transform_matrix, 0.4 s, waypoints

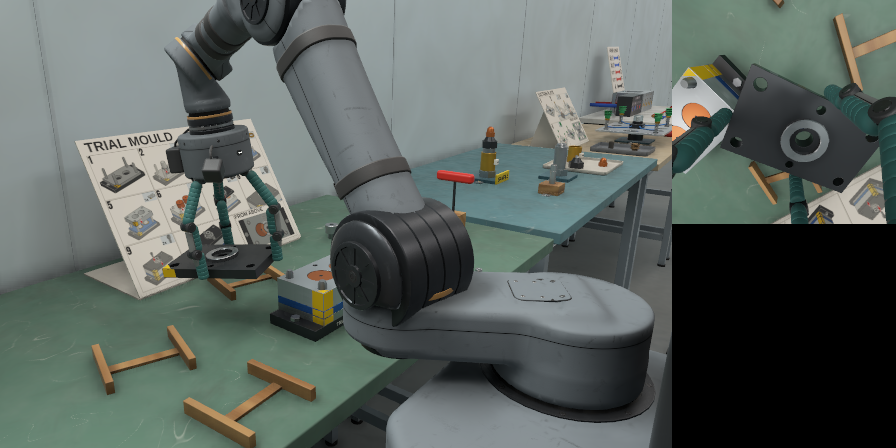R 555 -26 110, -8 -9 -99, 0 100 -9, 113. Base. Camera -60 489 411, 60 -74 -30, -78 -63 -1
matrix: -0.997 0.002 -0.076 0.555 0.009 0.996 -0.088 -0.026 0.076 -0.088 -0.993 0.110; gripper: 0.113
base: 0.000 0.000 0.000

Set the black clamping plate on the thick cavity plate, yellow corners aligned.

matrix: -0.906 -0.421 -0.046 0.528 -0.419 0.907 -0.048 -0.077 0.062 -0.024 -0.998 0.120; gripper: 0.104
